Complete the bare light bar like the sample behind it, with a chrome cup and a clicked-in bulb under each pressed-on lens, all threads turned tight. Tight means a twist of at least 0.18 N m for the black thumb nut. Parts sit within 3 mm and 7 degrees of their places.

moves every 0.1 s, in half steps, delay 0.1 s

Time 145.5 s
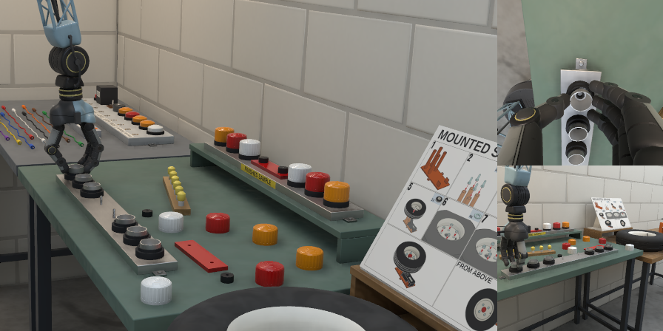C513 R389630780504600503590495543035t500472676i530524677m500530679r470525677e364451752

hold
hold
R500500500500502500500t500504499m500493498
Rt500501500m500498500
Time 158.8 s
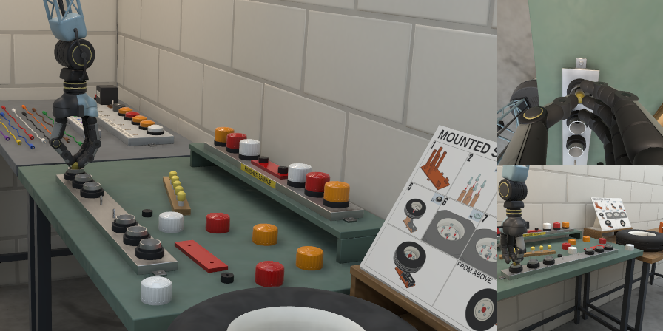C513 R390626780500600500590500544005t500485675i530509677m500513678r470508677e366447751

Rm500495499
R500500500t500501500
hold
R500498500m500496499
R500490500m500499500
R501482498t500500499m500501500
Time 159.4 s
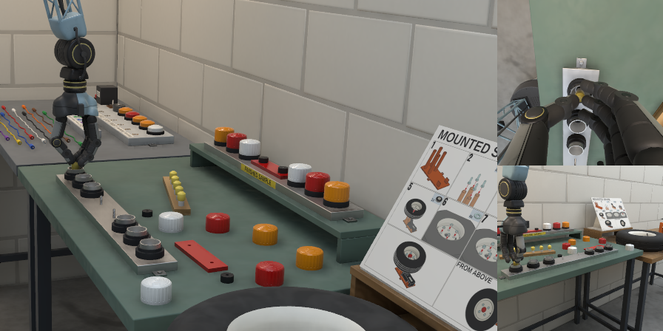C513 R390625780500600500590500544003t500487674i530509677m500513678r470508677e366447751

R511470499t500499500i500502500m500503500r500502500
R525462500t500493501i500507501m500506500r500508501
R554468500501500498500t500489502i500511501m500508500r500512501
R580482500t500486502i500513501m500510500r500514501e537494495
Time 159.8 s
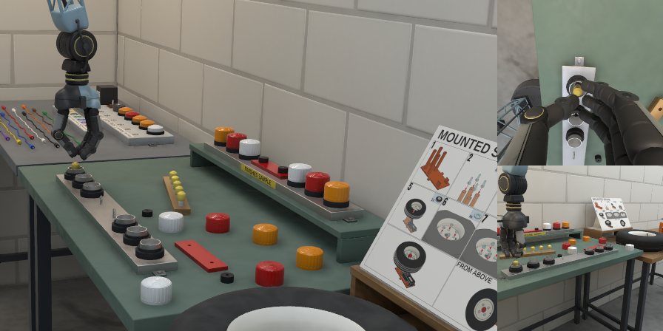C513 R392619780500600500590500544005t500486674i530511677m500514678r470510677e367441750

R594492500501500498500t500488501i500512500m500510500r500512500
R602494501t500493500i500508500r500508500
R602498501501500498500t500497500
R602498501m500501500
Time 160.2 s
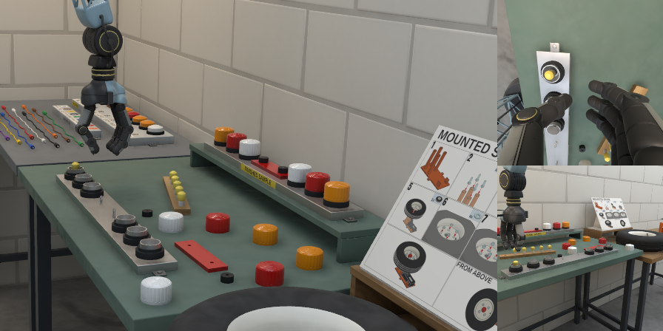C513 R411616781502600501590498544029t500473676i530524678m500525678r470524678e377441749

R602500501501500496500
R601500500
R594502500503500497500
R588502500
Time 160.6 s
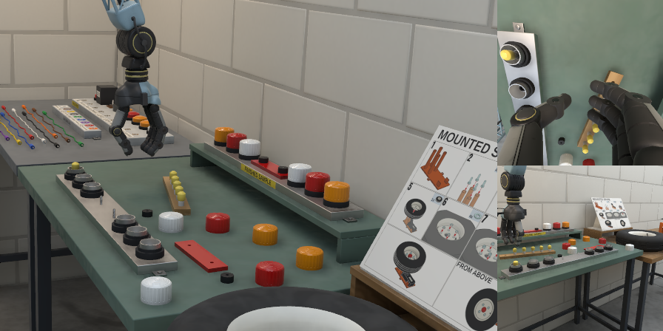C513 R434616781503600501590496543031t500472676i530526678m500526678r470526678e390445746

R575504500
R563504501501500498500
R544512501
R527518500
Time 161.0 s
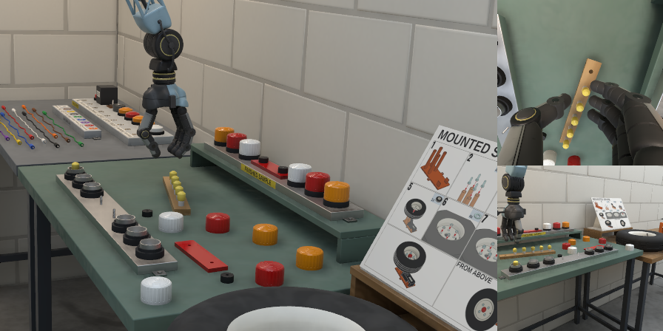C513 R451617781504600502590495544031t500472676i530526678m500526678r470526678e400449744

R513518500
R504514499
R501508498
hold
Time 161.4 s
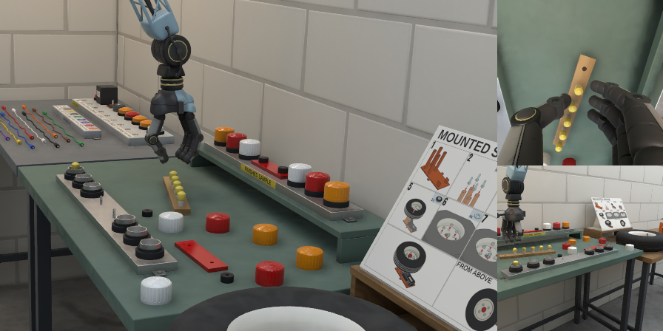C513 R455621782505600502590495544031t500472676i530526678m500526678r470526678e402454743

R500500500
hold
hold
hold
R501506498
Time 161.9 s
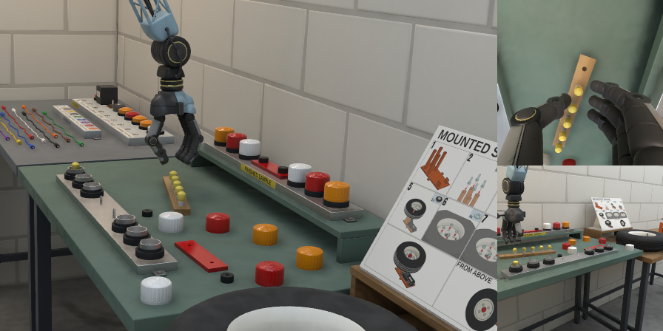C513 R455621782505600502590495544031t500472676i530526678m500526678r470526678e402454743

R501516498e497518503
R499530497
R498536499
R501536498
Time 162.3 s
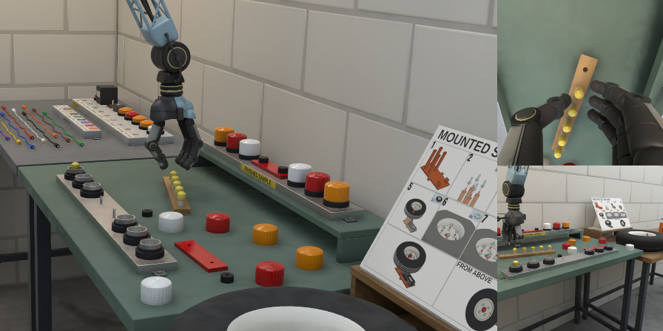C513 R454626781505600502590495544031t500472676i530526678m500526678r470526678e402457744

R501528498
R500520500
R499510502
hold
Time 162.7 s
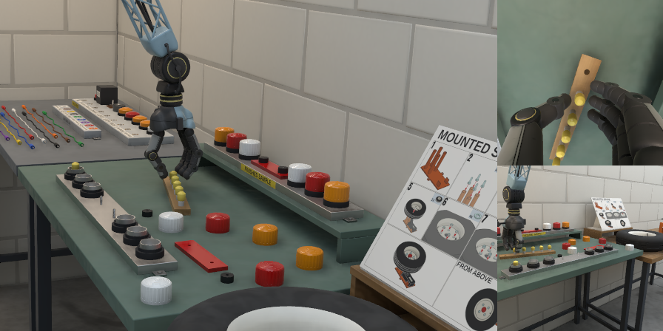C513 R454632781505600502590495544031t500472676i530526678m500526678r470526678e403464744

hold
R501500498
hold
Rt500502500i500499500m500498500r500499500
R500500500500502500500t500505500i500496500m500495500r500495500
R500500500500504500500m500495500
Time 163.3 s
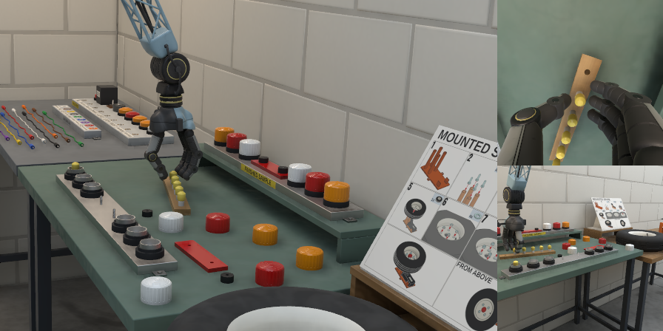C513 R454632781505600502590495544031t500472676i530526678m500526678r470526678e403464744

Rt500505500i500496500m500495500r500495500
R500498500500502500500t500505500i500496500m500495500r500495500
R500498500500502500500t500505500i500496500m500495500r500495500
R501498498500504500500i500496500
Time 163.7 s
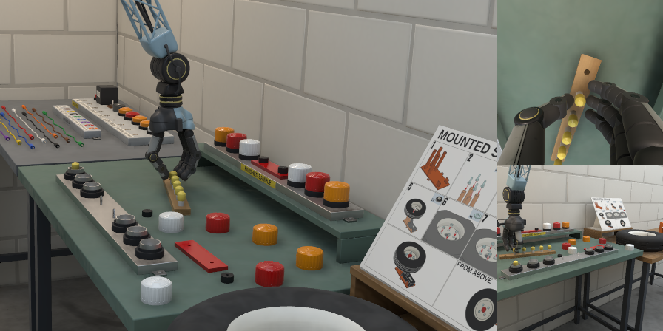C513 R454632781505600502591495542019t500478676i530521678m500520678r470520678e402464744

R501492498t500502499i500500499m500498499r500500499
R500480500t500506497i500499499m500496498r500499499
R498462499t500510495i500497498m500494497r500497498
R490446497500498500500t500510496m500493497
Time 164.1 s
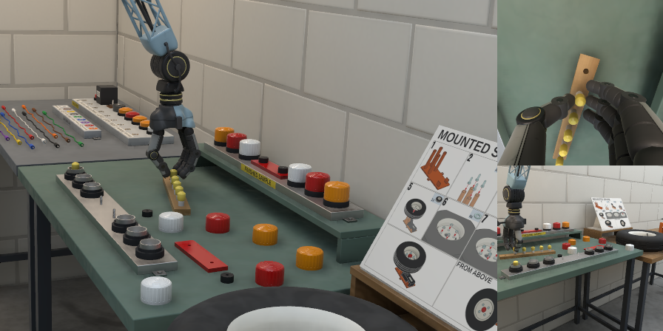C513 R454630781505600502592495540017t500480676i530519677m500519678r470517677e402462744

R471436491i500496499m500491497r500496499
R451436483t500507498i500498500r500498500
R428448475
R411464470499498502500m500489497
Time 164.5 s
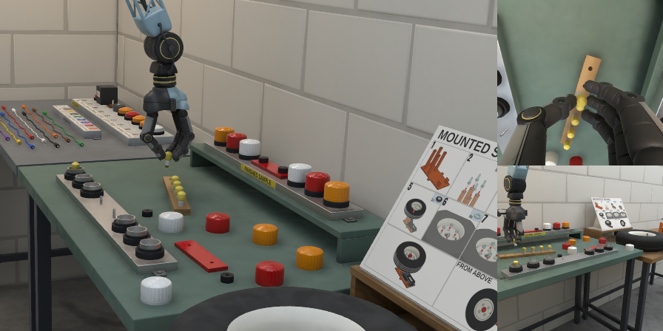C513 R449617779505600503591494541015t500483674i530515676m500521678r470514676e399447744

R404478466i500499500r500499500
R402488465
R401496467498498499500
R403500468
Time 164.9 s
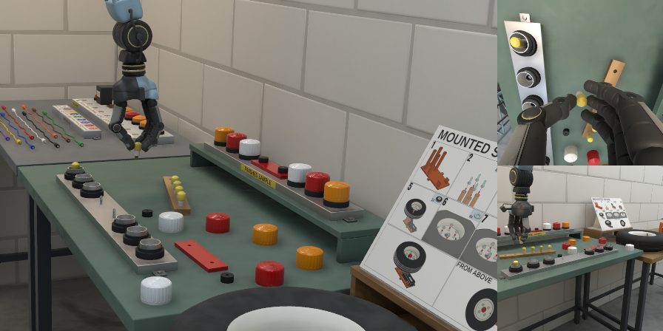C513 R428611772505600503591494542015t500483675i530514676m500521679r470513676e393434744

R408504467
R417504470499498502500
R428504475
R440508479t500507498m500488496
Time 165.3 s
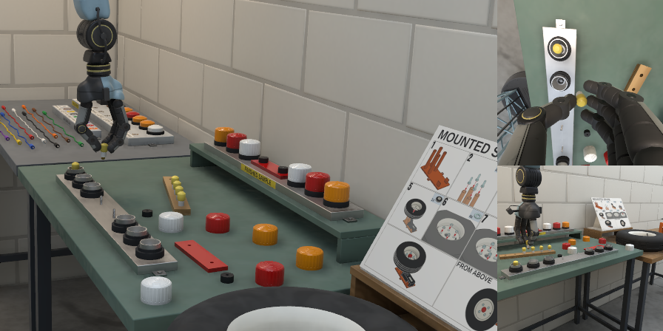C513 R408612765505600503590494543015t500483675i530514676m500521679r470513676e387430744

R459516485
R476522490
R491522495
R500516500
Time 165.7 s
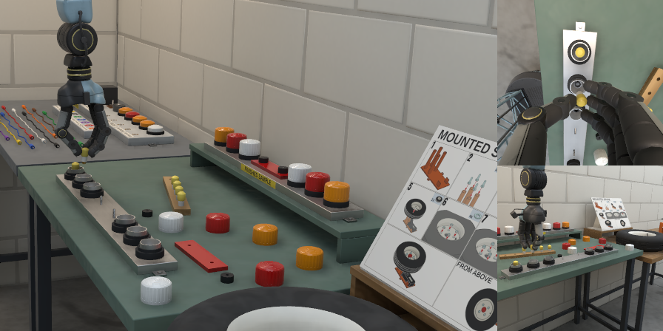C513 R398615761505600502590495543015t500483675i530514676m500520679r470513676e385433745

R500508500
Rt500506498
hold
hold
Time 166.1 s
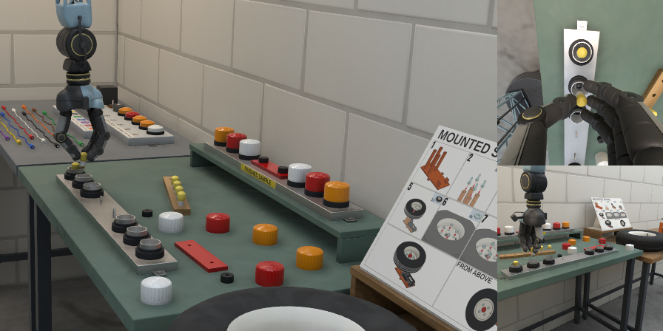C513 R398617761505600502590495543015t500482675i530514676m500520679r470513676e385434745

hold
R500508500501500496500t500505498
R499518497505500491500m500489496
R497530497505500489500
R497536497505500489500e509536505
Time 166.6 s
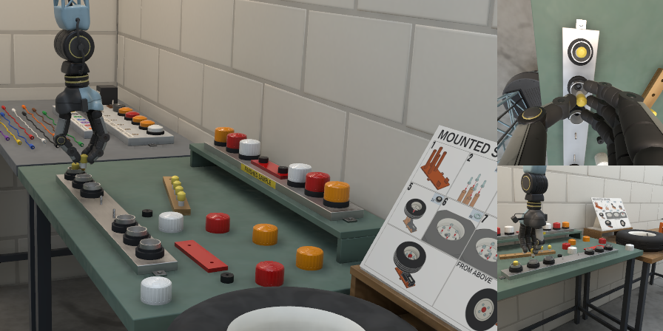C513 R398619761508600504590491543015t500482675i530514676m500520679r470513676e385436746

R497536497504500493500
R500530500
R502520501
R500512500t500507498m500489496
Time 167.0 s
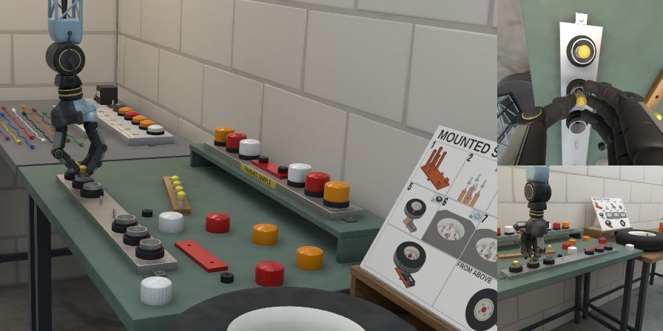C513 R398626761513599506589486543015t500482675i530514676m500520678r470513676e387443747

R500506500m500488496
Rt500507498i500499500r500499500
Rm500487496
hold
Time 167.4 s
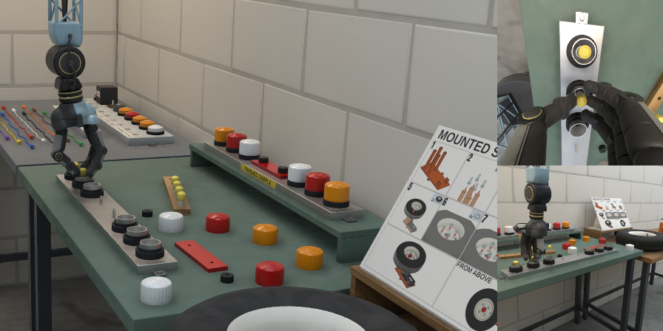C513 R398627761513599507589486543014t500483675i530514676m500520679r470513676e387444747

Rt500506498m500488496
hold
Rt500504499i500501500m500489496r500501500
hold
hold
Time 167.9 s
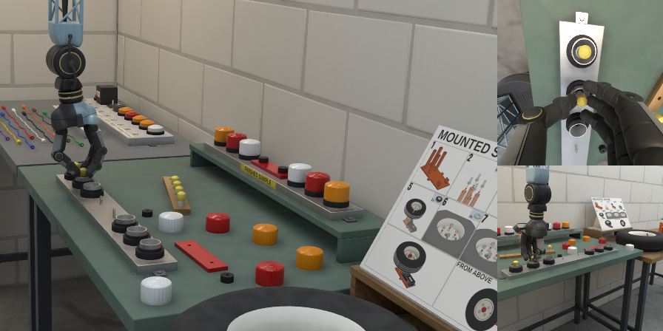C513 R398627761513599507589486543014t500483675i530513676m500521679r470512676e387444747

Rm500488496
hold
Rt500506498i500499500m500487495r500499500
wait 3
Rt500505499m500487496
hold
R500500500500500500500
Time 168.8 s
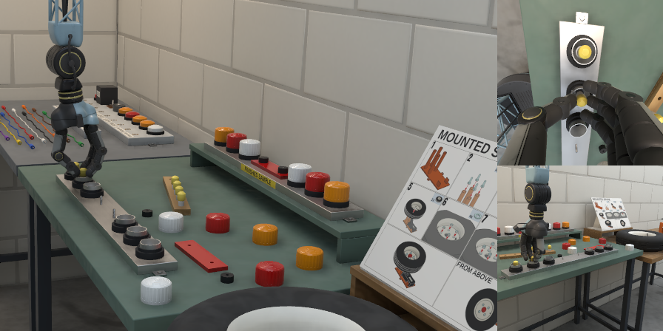C513 R397627761513599507589486543014t500483675i530513676m500520678r470512676e388444747

hold
hold
hold
hold
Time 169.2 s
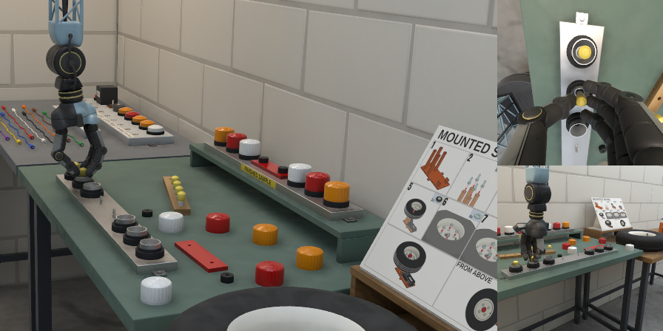C513 R397627761512599506589486543015t500482675i530513676m500520678r470512676e387444747

R500500500
hold
hold
hold
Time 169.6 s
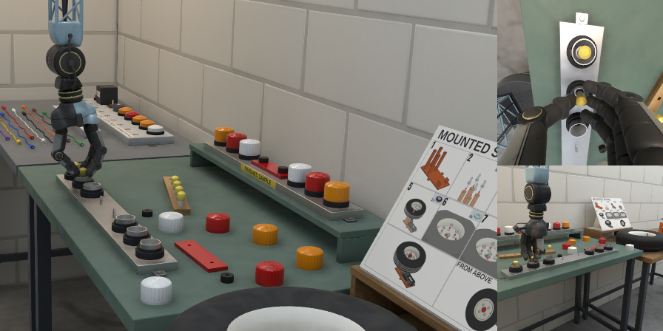C513 R397627761512599506589486543015t500482676i530513676m500520678r470512676e387444747

hold
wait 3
R503504499t500505498m500491497
R503506499501502498500t500502499m500497499
R503506499501504498500t500499500m500501500
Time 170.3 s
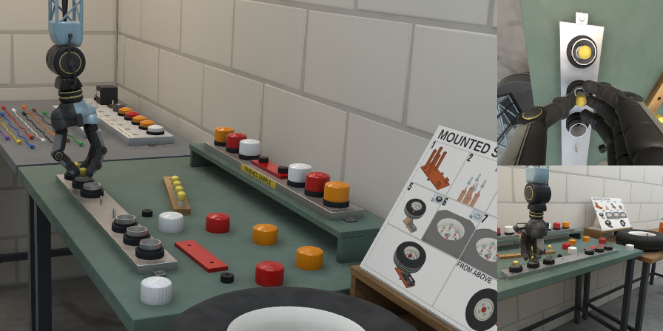C513 R398627761512599506589486543015t500482675i530513676m500520678r470512676e388444747

Ri500501500r500501500
R500506500500502500500t500498501i500502500r500502500
R500506500500504500500t500497501m500500499
R503502499t500495501i500504500m500502500r500504500
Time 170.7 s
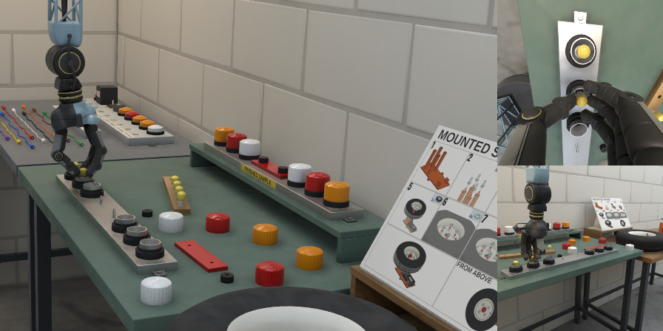C513 R398627761513599506590485541017t500482675i530514676m500522679r470512676e387444747

R503498499500500500500t500490501i500507501m500505500r500508501
R502494501499498502500t500490501i500507502m500504500r500509502
R502488501498498506500t500491501i500506502m500502500
R504486501495498509500t500498500m500499500r500504501
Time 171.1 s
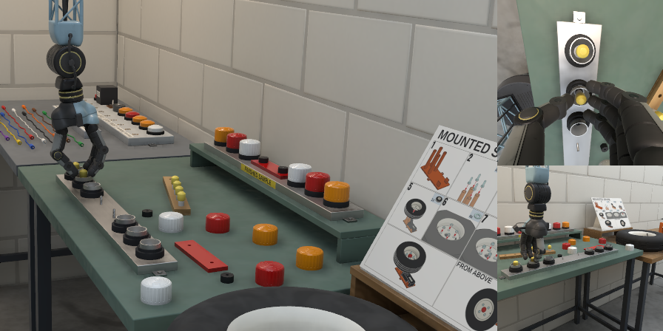C513 R398627761512599506590487541029t500474676i530521677m500526678r470520677e388442747

R504488501495498511500t500501500m500498500
R504488501495498511500i500502500r500502500
R506488500495498511500
R504490501495498509500i500501500
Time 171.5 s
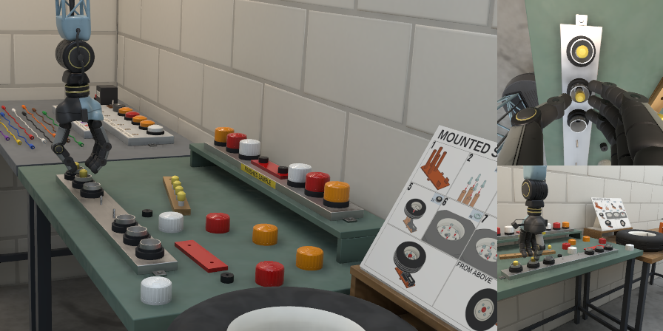C513 R398624761505600503591494542029t500473676i530523678m500525678r470523678e388440746

R502494501496498505500
hold
R502500501499500502500
hold
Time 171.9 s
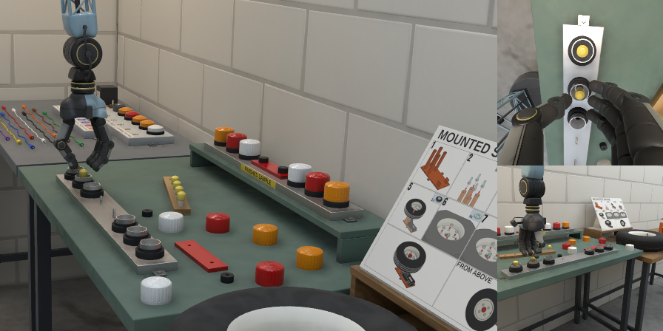C513 R399623761501600500590499543028t500473676i530524678m500524678r470524678e387440746

R501500498
hold
hold
Rt500504500i500497500m500496500r500497500
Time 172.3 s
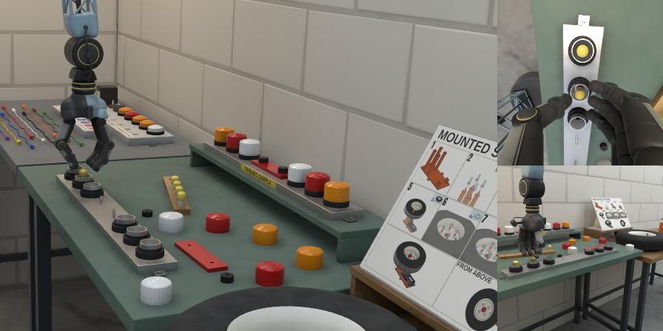C513 R399623761500600500590500543028t500473676i530524678m500524678r470524678e387440746

R500500500500502500500t500505500i500495500m500494500r500495500
R500500500500504500500t500505500
Rt500505500i500495500m500494500r500495500
R500500500500502500500t500505500i500495500m500494500r500495500
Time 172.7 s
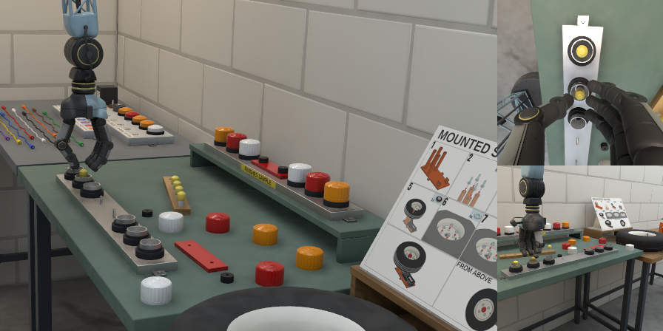C513 R399623761500600500591500542018t500478676i530520678m500519678r470520678e387440746

Rt500505500i500495500m500494500r500495500
R500502500500498500500t500505500i500495500m500494500r500495500
R500506500500496500500t500505500i500495500m500494500r500495500
R501512498500496500500t500505500i500495500m500494500r500495500
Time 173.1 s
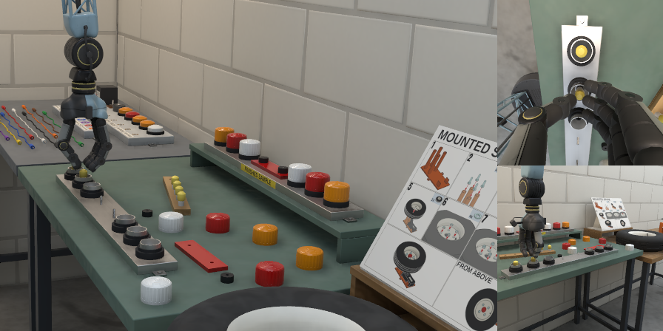C513 R399623761500600500591500542006t500483676i530514678m500512679r470514678e387440746

R501514498t500505500i500495500m500495499r500495500
R500516500t500505500i500495500m500499499r500495500
R501520498t500502499i500499500m500497499r500499500
R501526498t500504498i500499499m500495498r500499499
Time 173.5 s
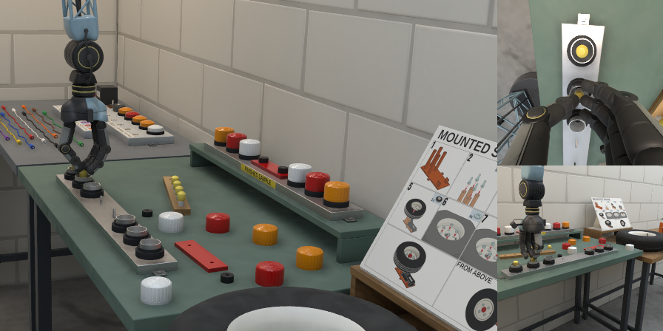C513 R399625761500600500590500543000t500488676i530509678m500511678r470509678e388442747

R501530498
R501530498500500500500r500500499
R501528498
R501520498
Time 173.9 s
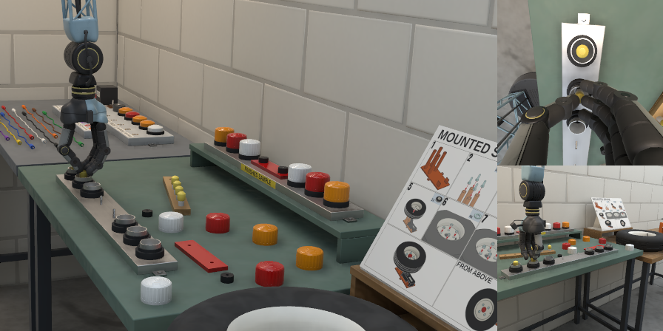C513 R399626761500600500590500543001t500487674i530508677m500511677r470508677e388443747

R501512498
R501506498
R501500498
R501500498
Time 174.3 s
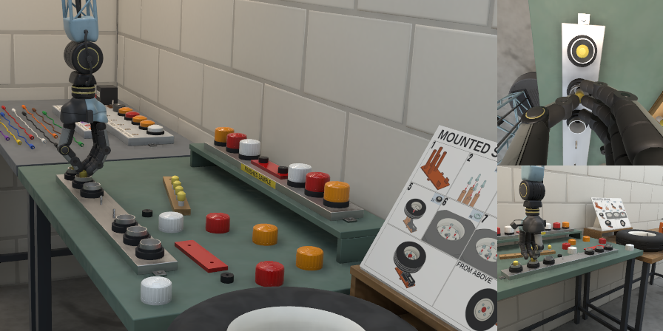C513 R399625761500600500590500543001t500487675i530508677m500511678r470509677e388442746

hold
hold
R501492498t500502499m500497499
R503480499t500499500m500499500
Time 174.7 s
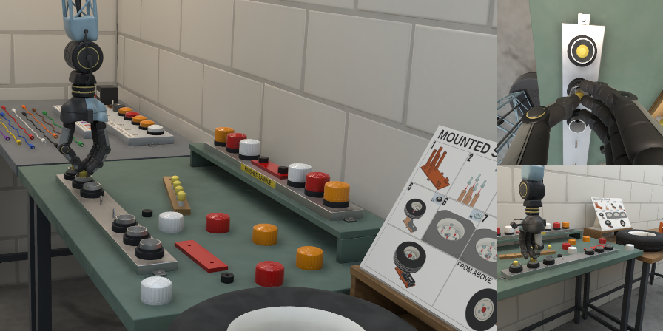C513 R399625761500600500590500543000t500488675i530508677m500511678r470509677e388442746

R512468502i500501500m500501500r500501500
R530464503501500498500t500494501i500506501m500506500r500506501
R561472506t500491501i500510501m500509500r500510501
R587484510501500498500t500488501i500513501m500511500r500512501
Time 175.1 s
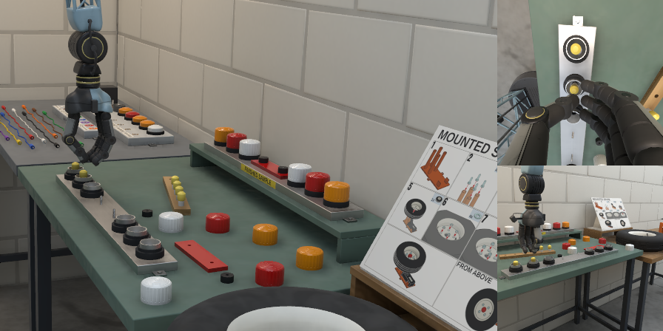C513 R404618762501600500590499543004t500485675i530511678m500513678r470511677e388436745

R603490513t500487500i500513500m500512500r500513500
R605496514501500498500t500491500r500509500
R607498512501500496500
R605500512
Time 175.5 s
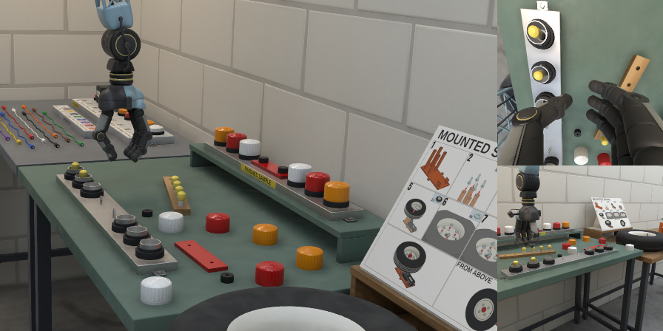C513 R426617765502600501590498543029t500473676i530524678m500525678r470524678e396437743

R601502513503500497500i500501500e537522490
R595502511e534526492
R581502511501500496500e530524492
R567506508e530526492
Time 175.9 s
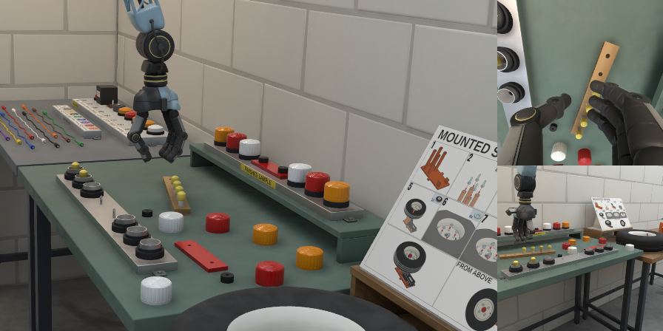C513 R447617768504600502590496543031t500472676i530526678m500526678r470526678e404442741

R548512507e523526495
R534516504e518528497
R516518501e509520499
R504516499e502514501
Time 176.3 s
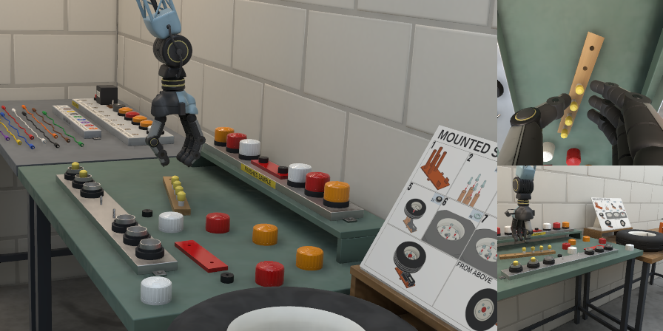C513 R457620769505600502590495543031t500472676i530526678m500526678r470526678e409447740

hold
hold
hold
hold
hold
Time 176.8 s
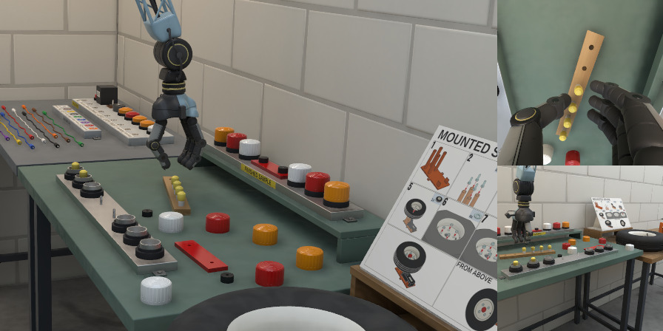C513 R457621769505600502590495543031t500472676i530526678m500526678r470526678e409449740

R500508500
R500518500
R500530500
R500534500
R499534497
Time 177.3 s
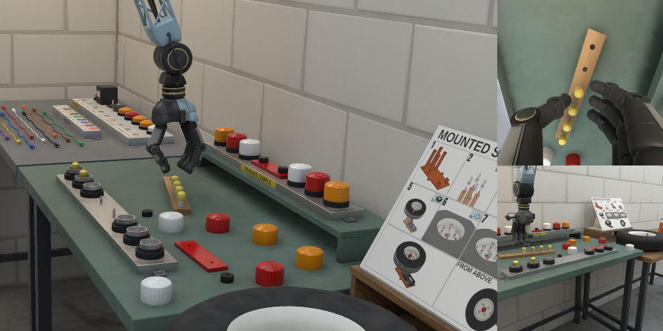C513 R457625769505600502590495543031t500472676i530526678m500526678r470526678e410453740

R500528500
R500518500
R501512498
R500504500
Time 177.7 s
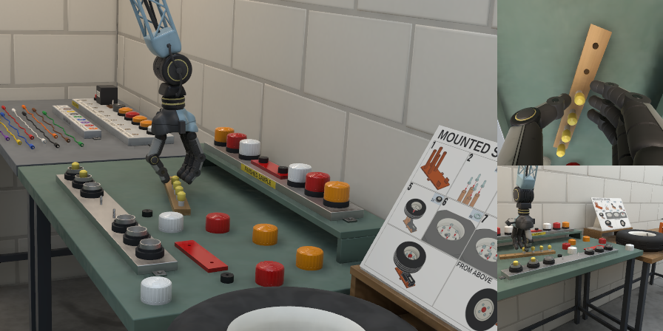C513 R457631769505600502590495543031t500472676i530526678m500526678r470526678e411459740

hold
hold
Rt500502500i500499500m500498500r500499500
R500500500502502501500t500505500i500495500m500495500r500495500
hold
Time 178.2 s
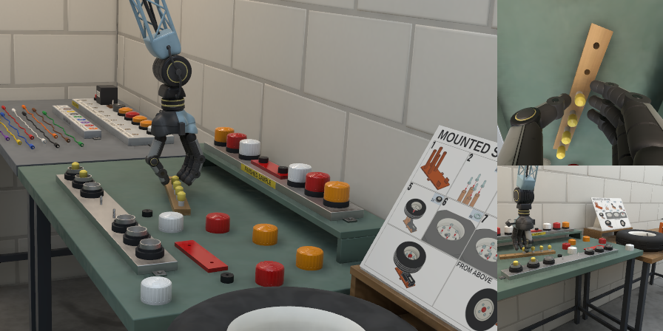C513 R457632769505600502590495543031t500472676i530526678m500526678r470526678e411459740

R502498501500502500500t500505500i500495500m500495500
R500498500500504500500t500505500i500495500m500495500r500495500
Rt500505500i500496500m500495500
R501492498t500503499i500499500m500498500r500498500
